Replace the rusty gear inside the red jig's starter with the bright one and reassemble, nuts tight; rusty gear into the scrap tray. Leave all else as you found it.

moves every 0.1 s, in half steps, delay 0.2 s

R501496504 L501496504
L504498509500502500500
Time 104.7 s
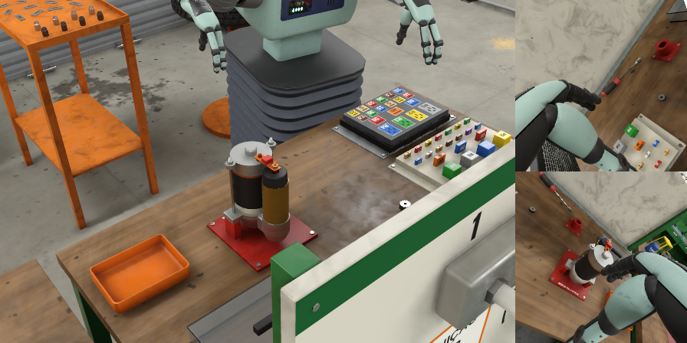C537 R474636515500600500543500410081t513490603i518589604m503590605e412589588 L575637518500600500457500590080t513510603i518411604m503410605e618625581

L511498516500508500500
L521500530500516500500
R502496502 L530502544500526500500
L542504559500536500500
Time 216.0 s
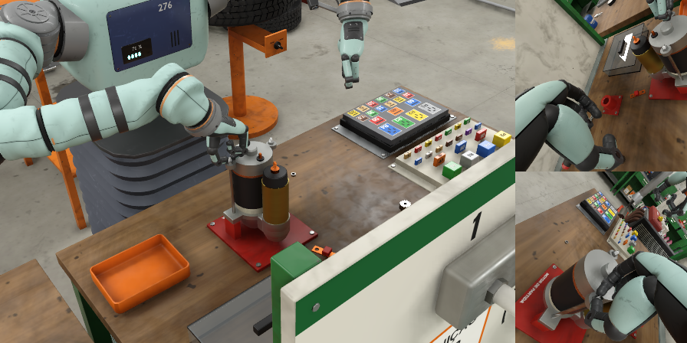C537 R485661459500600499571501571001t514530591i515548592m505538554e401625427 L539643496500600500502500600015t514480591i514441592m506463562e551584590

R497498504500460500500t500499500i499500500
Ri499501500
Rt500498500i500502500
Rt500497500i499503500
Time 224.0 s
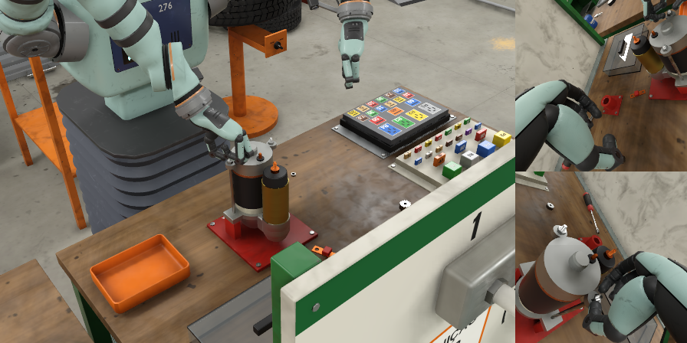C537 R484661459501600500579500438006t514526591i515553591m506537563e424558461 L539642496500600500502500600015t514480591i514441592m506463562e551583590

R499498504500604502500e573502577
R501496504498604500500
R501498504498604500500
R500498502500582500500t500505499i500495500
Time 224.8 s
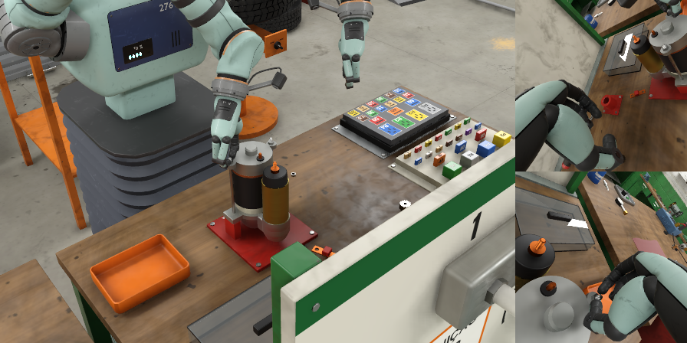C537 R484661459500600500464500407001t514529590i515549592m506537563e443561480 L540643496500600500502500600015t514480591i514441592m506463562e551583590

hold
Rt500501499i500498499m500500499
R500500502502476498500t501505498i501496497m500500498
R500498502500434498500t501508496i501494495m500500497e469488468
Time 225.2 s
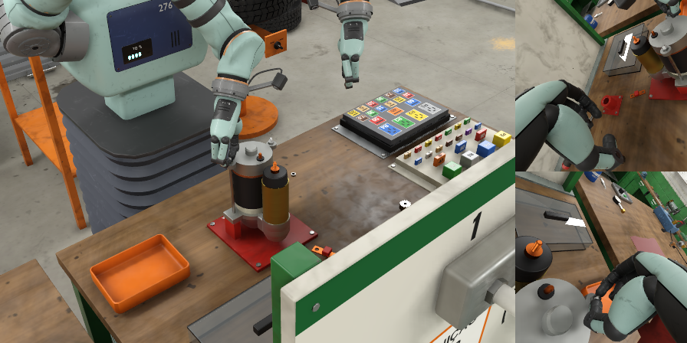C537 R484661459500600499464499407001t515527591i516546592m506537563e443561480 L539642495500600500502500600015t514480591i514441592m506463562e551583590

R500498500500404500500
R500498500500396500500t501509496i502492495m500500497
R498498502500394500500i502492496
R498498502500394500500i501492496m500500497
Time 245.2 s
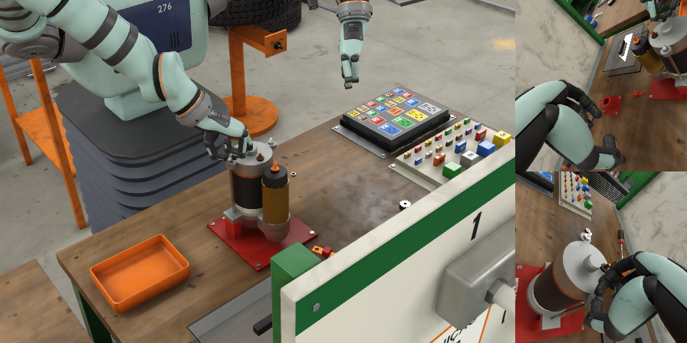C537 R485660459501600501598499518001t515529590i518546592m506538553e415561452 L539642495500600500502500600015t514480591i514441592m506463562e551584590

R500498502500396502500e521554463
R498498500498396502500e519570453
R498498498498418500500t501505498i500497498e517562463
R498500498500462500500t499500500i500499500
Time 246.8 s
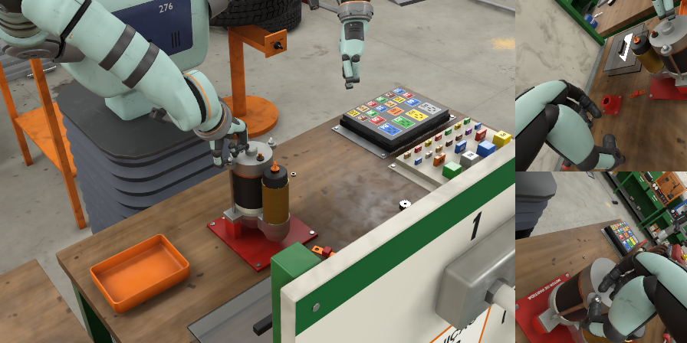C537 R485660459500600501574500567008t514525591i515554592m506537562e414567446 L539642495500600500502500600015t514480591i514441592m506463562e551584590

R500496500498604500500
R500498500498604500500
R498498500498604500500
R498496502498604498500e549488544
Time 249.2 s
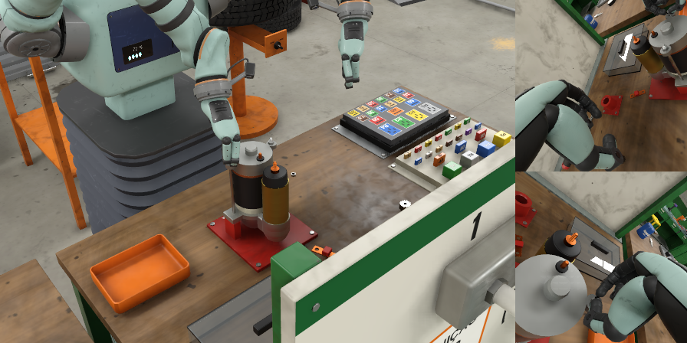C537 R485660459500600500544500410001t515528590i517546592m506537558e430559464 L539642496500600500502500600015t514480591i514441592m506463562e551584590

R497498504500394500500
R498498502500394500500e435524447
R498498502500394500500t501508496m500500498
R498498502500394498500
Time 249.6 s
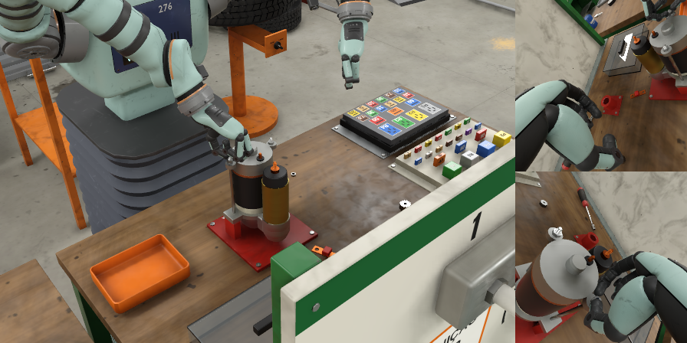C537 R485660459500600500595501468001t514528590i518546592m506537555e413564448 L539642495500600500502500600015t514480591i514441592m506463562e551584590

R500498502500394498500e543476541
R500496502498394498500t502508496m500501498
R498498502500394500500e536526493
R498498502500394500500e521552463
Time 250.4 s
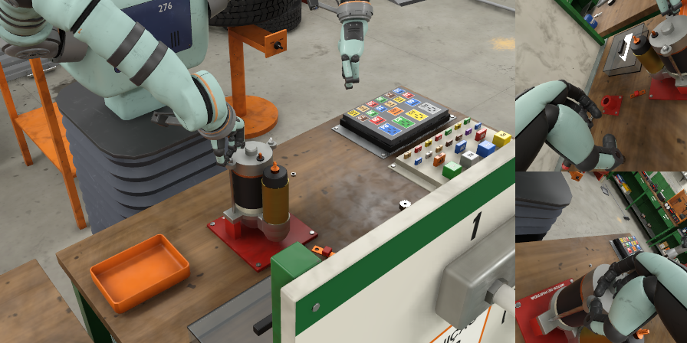C537 R485660460500600500535499594001t515528591i518545592m506538552e421572445 L539642495500600500502500600015t514480591i514441592m506463562e551584590

Rt499497500i501501500
Rt500496500i500502500
Rt500496500i500503500
Ri499508499m500499504
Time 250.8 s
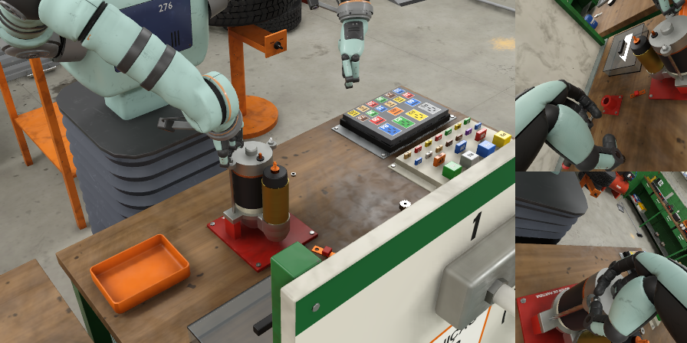C537 R485660460500600500531499595004t514525590i518547592m506538552e422573445 L539642496500600500502500600015t514480591i514441592m506463562e551584590

R498498502t500501500i498508499m500499505
Rt501502500i498505500
Ri498501500m500500505
R496498499500524500500m500500505e480504488
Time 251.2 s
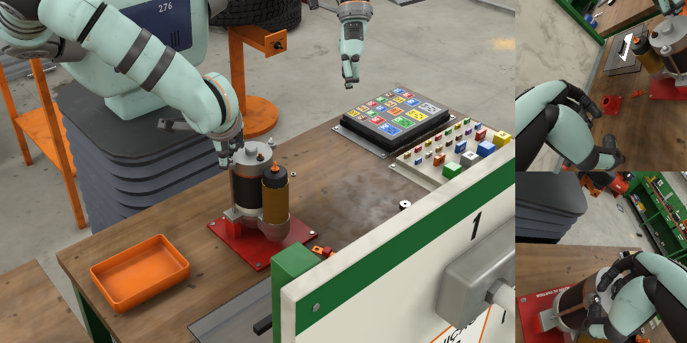C537 R485660459500600500531499595009t514524591i516554591m506537557e422573445 L539642496500600500502500600015t514480591i514441592m506463562e551584590

R496498499500566500500i499499500
R496496499500594500500m500500503
R496494499500602500500
R496496501500604500500
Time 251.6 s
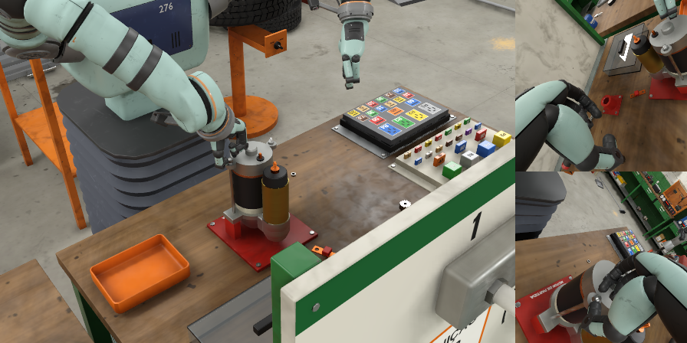C537 R485660459500600500567500574008t515525590i515553592m506537561e415570444 L539642495500600500502500600015t514480591i514441592m506463562e551584590

R498498502500604500500
R500498500498604500500
R498498498498606500500
R498496500498606500500
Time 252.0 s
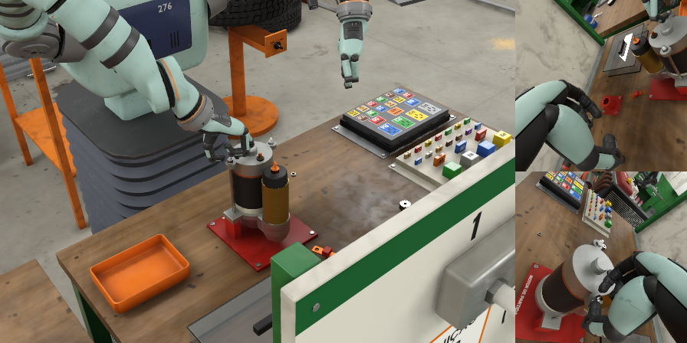C537 R485660459500600501600500504007t515525590i515553592m506537562e415560453 L539642496500600500502500600015t514480591i514441592m506463562e551584590

R500496500498604500500e553484551
R500496502498604500500e549504530
R496498501500604500500e554512529
R498500502500604500500e565506555
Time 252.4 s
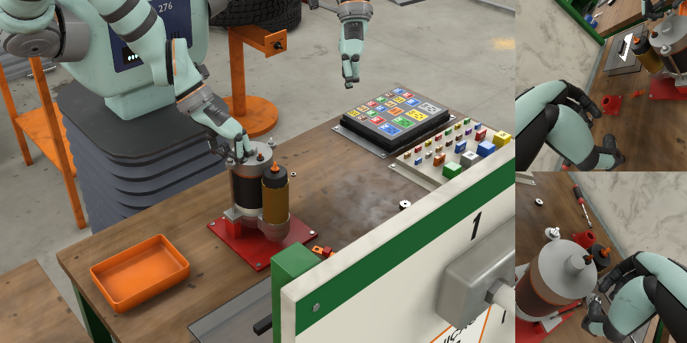C537 R484660459501600500572500431007t515525590i515553592m506537562e424556463 L539642496500600500502500600015t514480591i514441592m506463562e551584590

R499498504500604502500
R501498504500604502500
R503496505500604500500
R501496504500580500500t500504500i501495500
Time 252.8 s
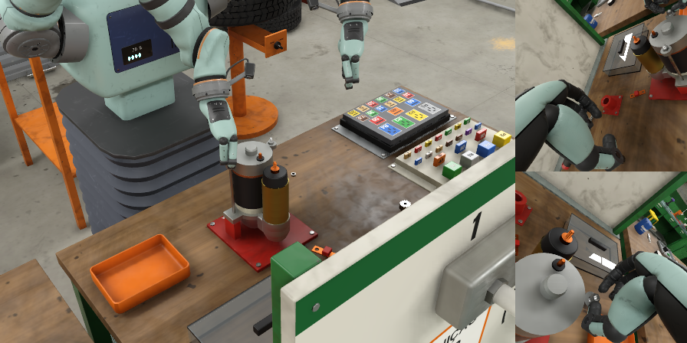C537 R484660459500600500491500400007t515525590i515553592m506537562e438558477 L539642496500600500502500600015t514480591i514441592m506463562e551584590

R498498502500540500500
R496500497500512500500i500495500
Rt500502500i500495500
Rt500502500i500495500
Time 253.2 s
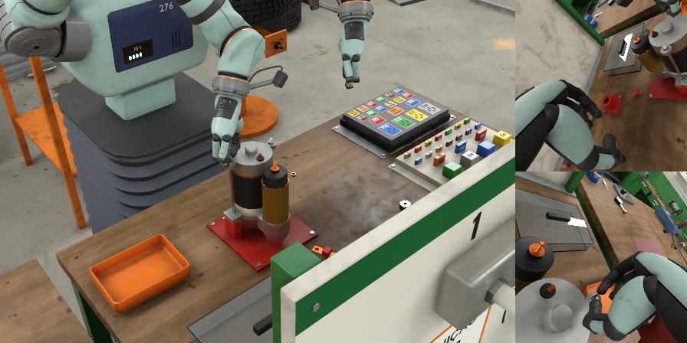C537 R484660459500600500464500407002t515528591i516549592m506537562e443560482 L539642495500600500502500600015t514480591i514441592m506463562e551584590

Rt500498500i501495500
Rt500500499i501498499
R498498502500476498500t500503498i501495497m500500498
R500498502500434498500i500495496m500500497e471486470
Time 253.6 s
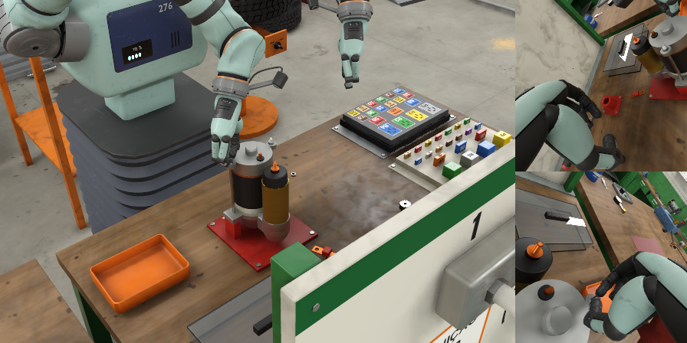C537 R484660459500600500464500407001t515528591i516546593m506537562e443560482 L539642496500600500502500600015t514480591i514441592m506463562e551584590

R500498502500406500500t501506498i501493497
R498498502500396500500t501507497i502493496m500500497
R497498504500392500500m500500497e428510397
R497498504502392500500i501493496
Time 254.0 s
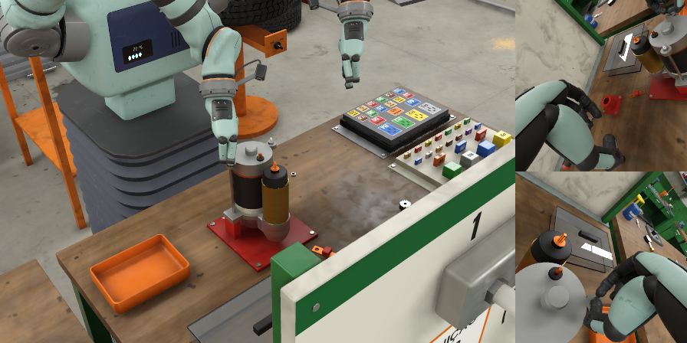C537 R485660459500600500524500403001t515528591i516546592m506537559e435557473 L539642496500600500502500600015t514480591i514441592m506463562e551584590

R498500502502394498500m500500497
R498500502500394498500
R498498502500394500500
R498500502500394500500m500500498e465506479
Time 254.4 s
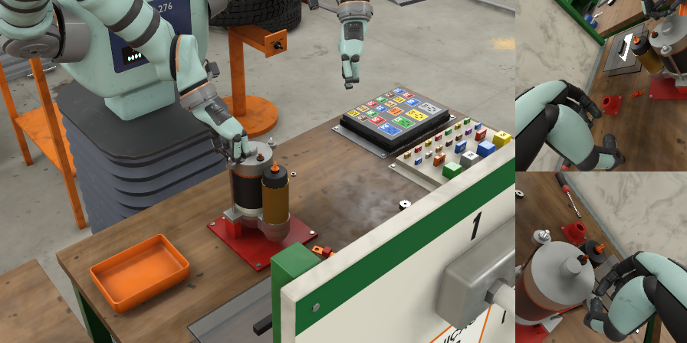C537 R485660459500600500587500450001t515528590i516547592m506537556e416563450 L539642495500600500502500600015t514480591i514441592m506463562e551584590

R498500502500394498500
R500498500501394496500e540480536
R500496500500394498500m500501498e547500523
R498498502500394500500e532528490
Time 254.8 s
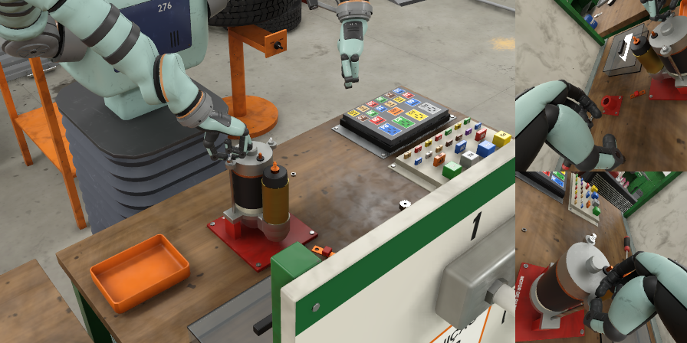C537 R485660460501600500596499527001t515528591i516546592m506537554e416561452 L539642496500600500502500600015t514480591i514441592m506463562e551584590

R498498502500392500500e521552463
R496498501500394500500e518570450
R496500497500420502500t500504498i500497499e515560462
R496500497498462502500t500501500i500501500
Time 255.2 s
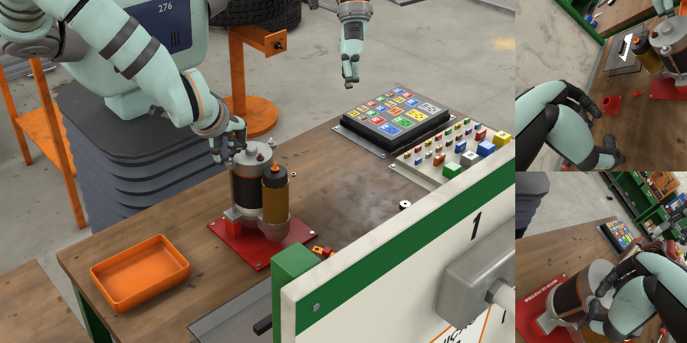C537 R485660460501600501547499588002t515527591i516545592m506538552e420570447 L539642495500600500502500600015t514480591i514441592m506463562e551583590

R498498500500490500500t500498500
Rt500497500i500501500
R498498500500500500500t500496500i500502500
Ri499506500m500499503
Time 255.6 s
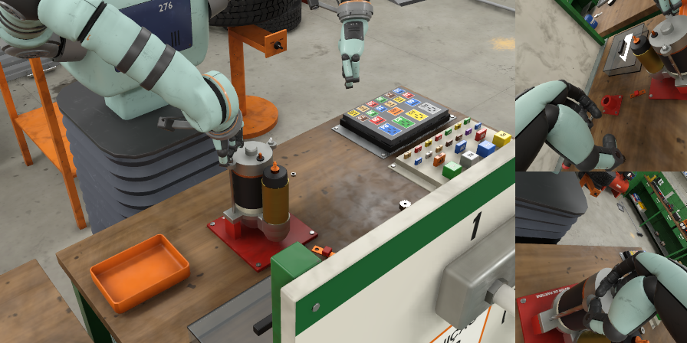C537 R485660460500600501531500595003t515527591i516546592m506538552e422574445 L539642496500600500502500600015t514480591i514441592m506463562e551583590

Rt500499500
Rt499501500m500500505
R498498502500498498500t500502500m500500505
R496498499500494500500m499500505
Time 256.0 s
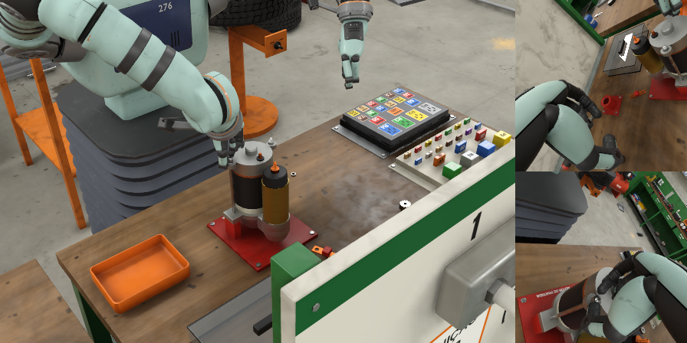C537 R485660460500600500531500595007t515524591i515552592m506537555e422574445 L539642495500600500502500600015t514480591i514441592m506463562e551583590

R496498499500494500500t500505500i501495500m499499505
Rt500505500
Ri500495500
Rt500501500i500495500
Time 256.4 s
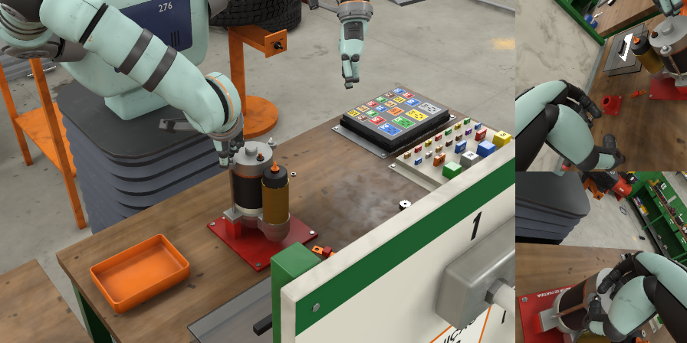C537 R485660459500600500528500596002t515528591i516549592m505536561e422574445 L539642495500600500502500600015t514480591i514441592m506463562e551583590

Rt500500499i500498499
Rt500502497i501496497m500500499
Rm500500498
R498496500t500505498i500496498m500500497
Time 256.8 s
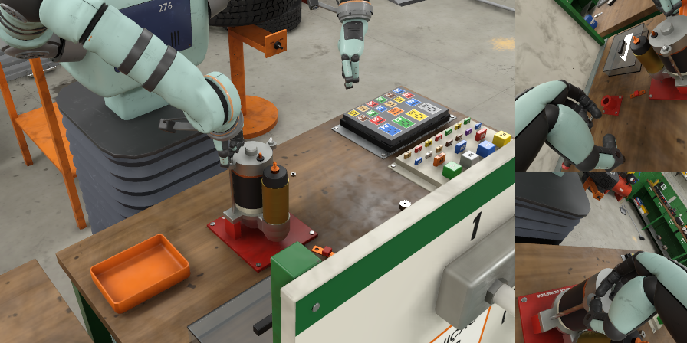C537 R485660460500600500528500596001t515528591i516547592m505536562e422574445 L539642496500600500502500600015t514480591i514441592m506463562e551583590

R498490502i500495498
R498486502t501506498i501495498m501500497
R496484501t501507497i501494497
R496484499
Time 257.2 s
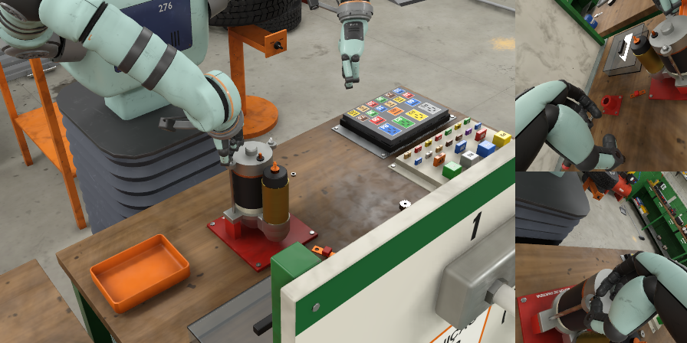C537 R485659460500600500528500596001t514528591i515547592m505536559e422573445 L539642495500600500502500600015t514480591i514441592m506463562e551583590

R498484500m500500497
R498488502
R498492502
Rm500500498
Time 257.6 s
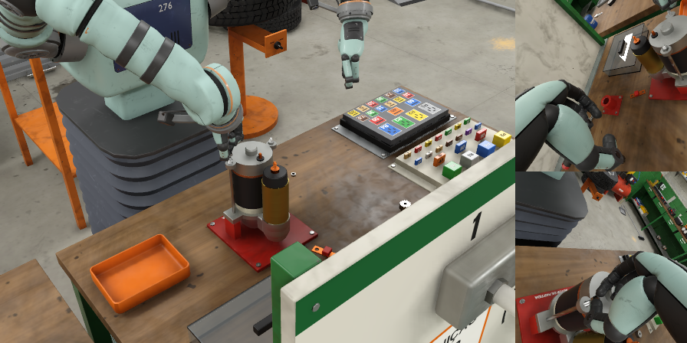C537 R485656460500600500528500596001t515528591i515547592m506536556e421572445 L539642496500600500502500600015t514480591i514441592m506463562e551583590

hold
hold
R494492499500506500500m500501499e491502494
R493484497500516500500e476500489
R487482493500536500500e459490490
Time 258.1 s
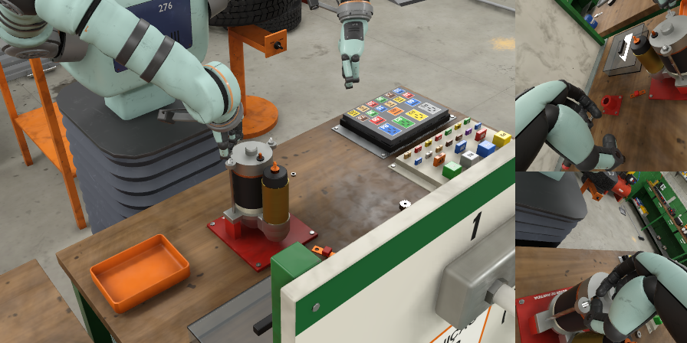C537 R485656460500600500529500596001t515528591i515547592m506536554e420572445 L539642496500600500502500600015t514480591i514441592m506463562e551583590

R481482490500556500500
R476488485500574500500
R475494483500586500500
R475498483500588500500
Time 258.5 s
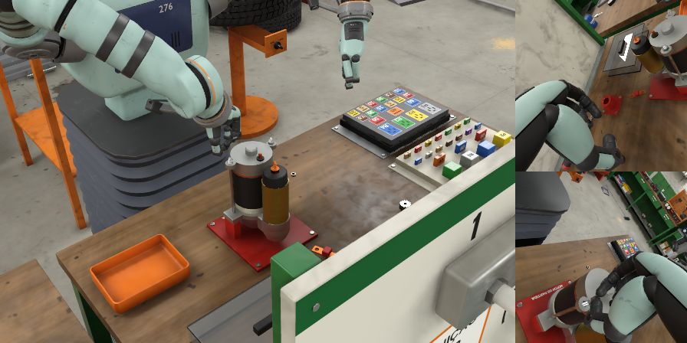C537 R482653457500600500558500581001t515528591i515547592m506537553e410567445 L539642495500600500502500600015t514480591i514441592m506463562e551584590

R475504483500588500500
R477520483500586500500
R479540484498580500500
R481564484498572500500
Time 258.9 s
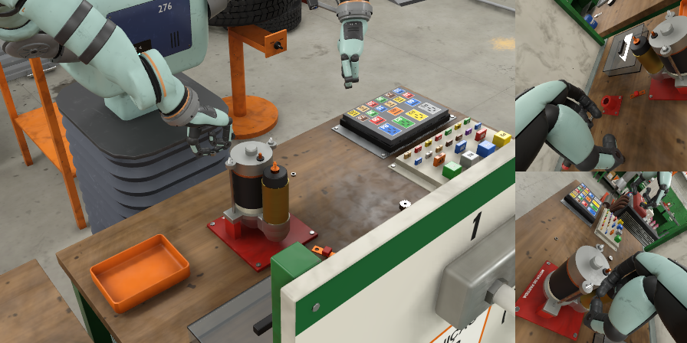C537 R477654454500600501596500528001t515528591i515547592m506537553e403559450 L539642496500600500502500600015t514480591i514441592m506463562e551584590

R483586484498564500500
R484598487498556500500e532584439
R485604491500552500500e524610429
R485606491500548500500e511630429
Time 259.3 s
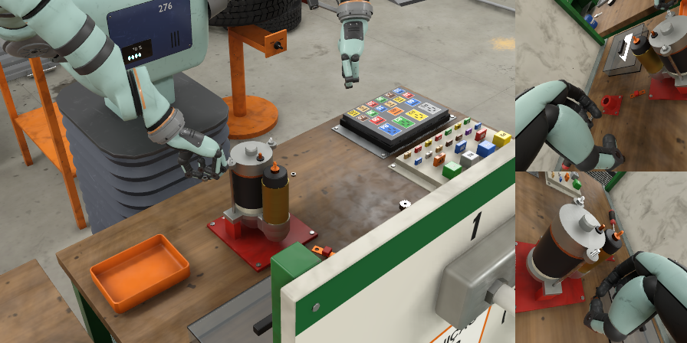C537 R473670450500600500597500475001t515528591i515547592m506537553e409569443 L539642496500600500502500600015t514480591i514441592m506463562e551584590

R485604491498546500500e504642438
R489592494498538498500e496636455
R491578496498528498500e501608474
R494560497498516498500e510572490
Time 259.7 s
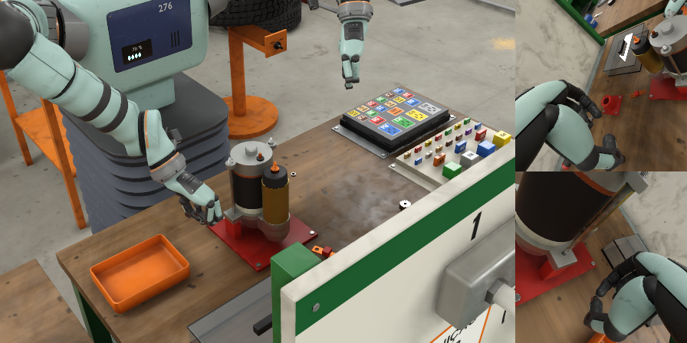C537 R470692448499600501582501442001t515528591i515547592m506537553e411597430 L539642495500600500502500600015t514480591i514441592m506463562e551583590

R500538500e513542498
R500520502500502500500e506522499
R498508502
hold
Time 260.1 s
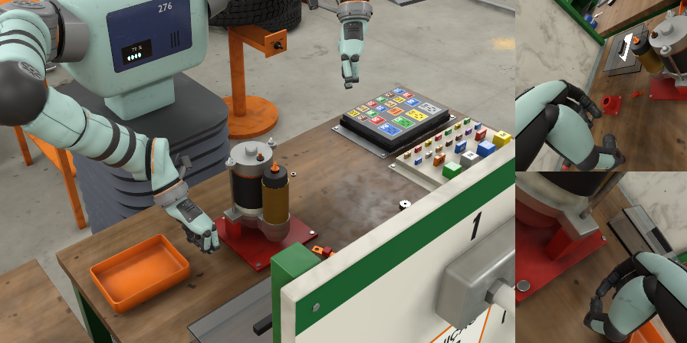C537 R470704447500600500575500434001t515528591i515547592m506537553e412608429 L539642495500600500502500600015t514480591i514441592m506463562e551584590

hold
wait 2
R500498500
hold
hold
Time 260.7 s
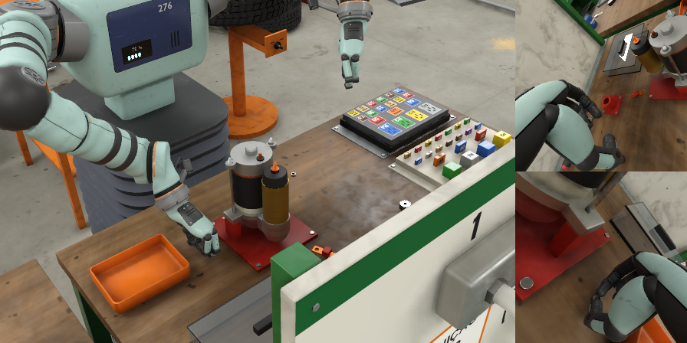C537 R470705448500600500575500434001t515528591i515547592m506537553e412608429 L539642495500600500502500600015t514480591i514441592m506463562e551583590

hold
Rt501504498i501497498
Rt501500500i500499500
Rt500499500i500501500
Rt500498500i500502500
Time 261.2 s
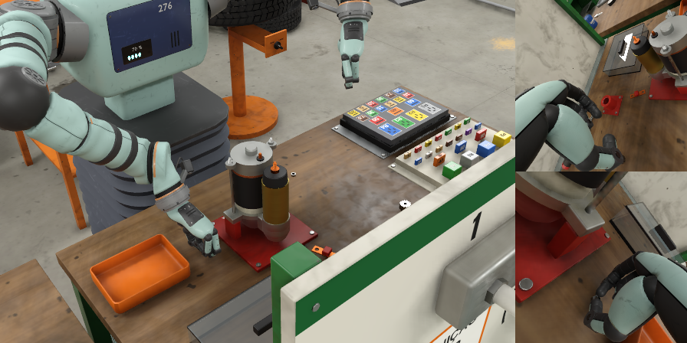C537 R470705447500600500575500434001t515528591i516547592m506537553e413608429 L539642495500600500502500600015t514480591i514441592m506463562e551583590

Rt499497500i499503500
Rt499496500i499507500m500499503
Rt500498500m500499506
Rm500499507
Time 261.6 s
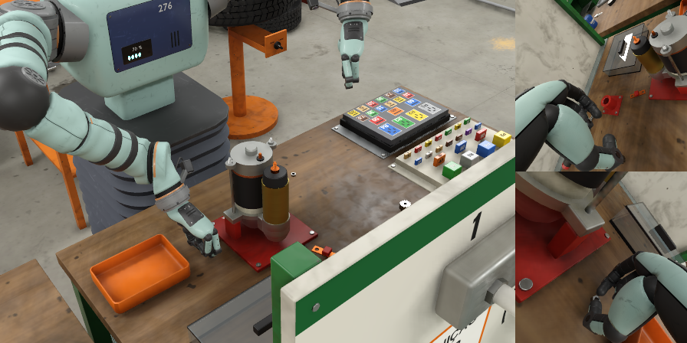C537 R470705447500600500575500434005t514526591i515550592m506537554e413608429 L539642495500600500502500600015t514480591i514441592m506463562e551583590

hold
Rm500500504
R500496502 L492498499500502500500t501495500i501505500
R500492502 L483500493498508500500
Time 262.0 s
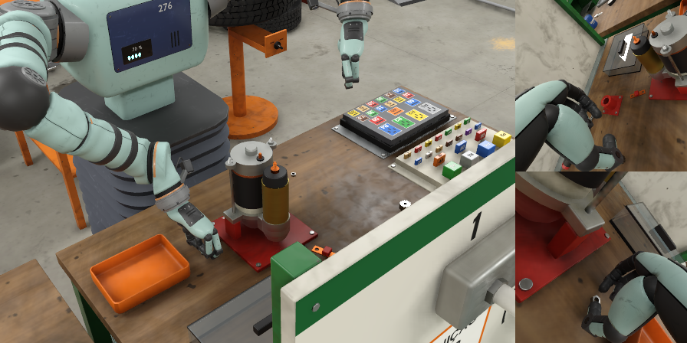C537 R470705447500600500575500434008t515525591i515554592m506536561e413608429 L539642495500600500502500600015t514480591i514441592m506463562e551583590

R498484500 L468506484498520500500t500496500i500505500
R498472500 L450512472500532500500i500503500
R496458499500496500500 L434516463500544500500t500499500
R491444492500494500500 L421518454500552500500t500498500
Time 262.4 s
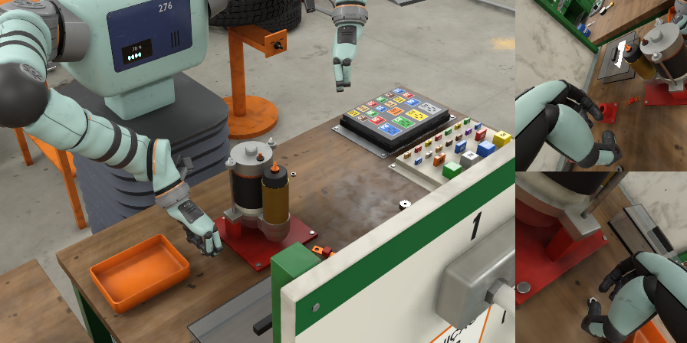C537 R470702448500600500575500434008t515525591i515554592m506536562e412605429 L533644492500600500517500599008t515475591i515446592m506463562e552584584

R487430485500490500500 L416520451500556500500t500501499i501502499
R482418478500482500500e449422511 L414520451500558500500t500498498i501505498m500500498e502520405
R476412475500478500500e426424512 L419520456500554500500t500501499i500501499m499500500
R475406471500476500500e408436515 L428516462498546500500t500498499i500502499m500500499
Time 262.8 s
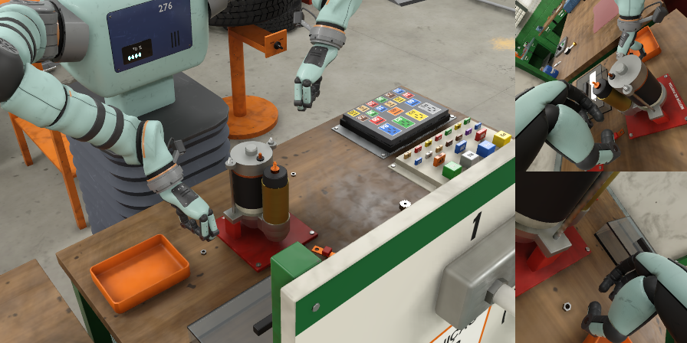C537 R468688444500600500581500441008t515525591i515554592m506536562e403592430 L516649481500600501555499583006t515475590i515449591m506463562e554587566

R474404467500474500500e404446522 L442512471498536502500t500500501i499498501m500500501
R472406466500474500500e407458527 L461510480500526502500
R473404468500474502500e413468530 L480504490500514500500
R476404467500472502500e423482528 L494498499498504500500
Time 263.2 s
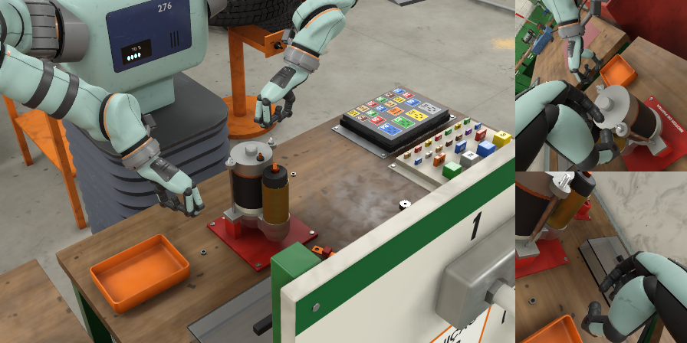C537 R462668437500600500590500457008t515525591i515554592m506536562e382580435 L503653474500600500577500564005t515474590i515449591m506463562e552592551

R479410472500474500500e431500521
R481418474500478500500e446506516
R481438480500482502500e467504512 L500498502
R488458488500486502500e482502507
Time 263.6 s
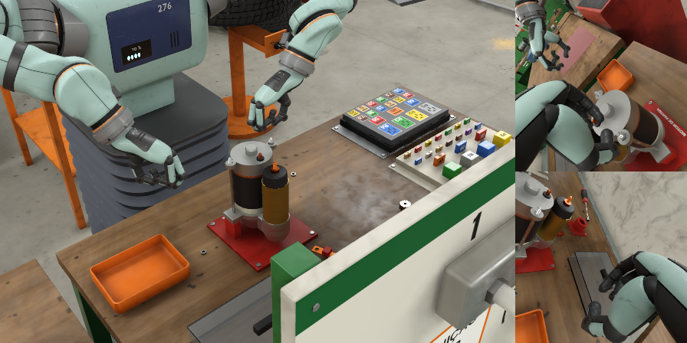C537 R457648430501600500597499474008t515525591i515554592m506536562e365579440 L502653474500600500578500563005t515474591i515448592m506463562e552592551

R495476495500492500500e493500503
R498488500
hold
hold
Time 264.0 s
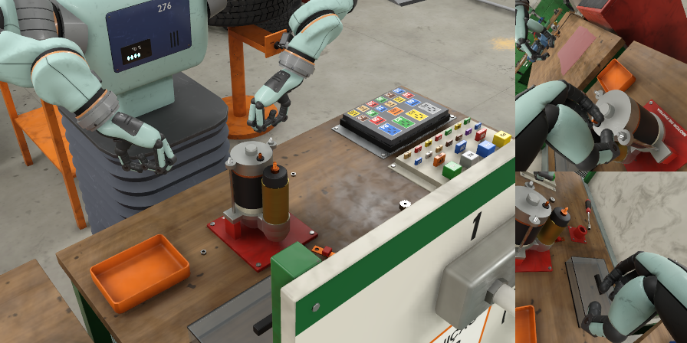C537 R456642428501600500598499480008t515525591i515554592m506536562e362579442 L502653473500600500578500563005t515474591i515448592m506463562e552592551

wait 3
R499498504 L501498504
L503498505
R499498504
hold
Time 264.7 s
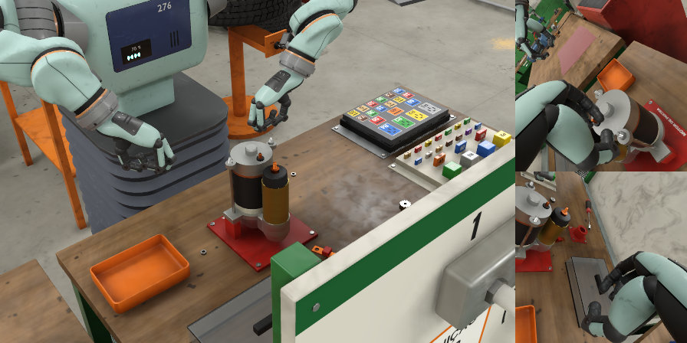C537 R456643428500600500598500480008t515525591i515554592m506536562e362579442 L503653474500600500578500563005t515474591i515448592m506463562e552592551

hold
L500502502
L500508502
L499516504
L499524504
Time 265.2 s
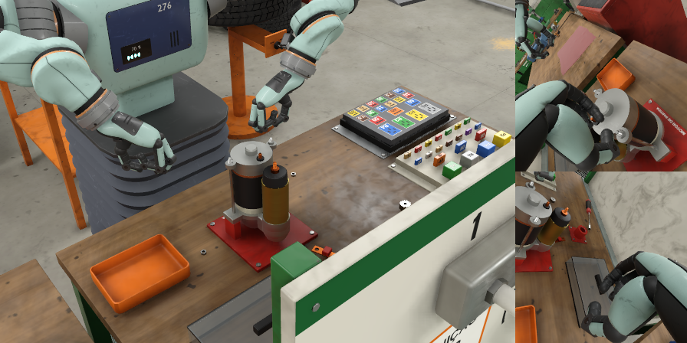C537 R456643428500600500598500480008t515525591i515554592m506536562e362579442 L503654473500600500578500563005t515474591i515448592m506463562e552593551

L499524504
L500520502
L500514502
L500506502t500497500i500503500
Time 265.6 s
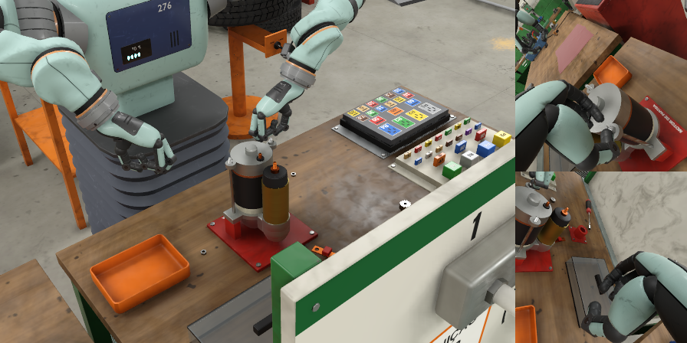C537 R456643428500600500598500480008t515525591i515554592m506536562e362579442 L503660474500600500578500563005t515474591i515448592m506463562e553596550

Lt500495500i501505500
Lt500495500
Lt500496500i501505500
Lt500501500i500501500
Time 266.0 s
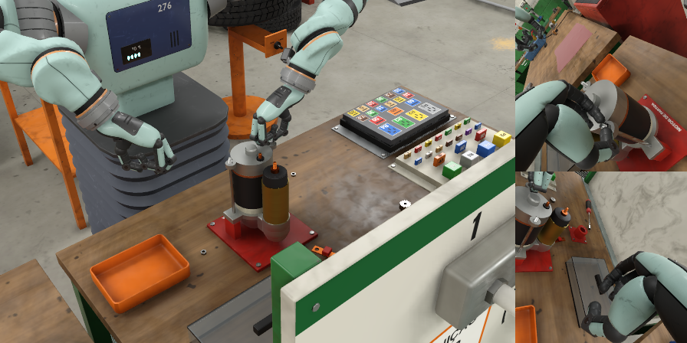C537 R456643428500600500598500480008t515525591i515554592m506536562e362579442 L503661474500600500578500563000t515470591i516452592m506463562e553596550

Lt501496497i501506497m500500499
Lt501490493i502511493m500500497
Lt502486491i503514490
Lm500500497
Lt502484491i503515490m500500497
L499496504500498500500
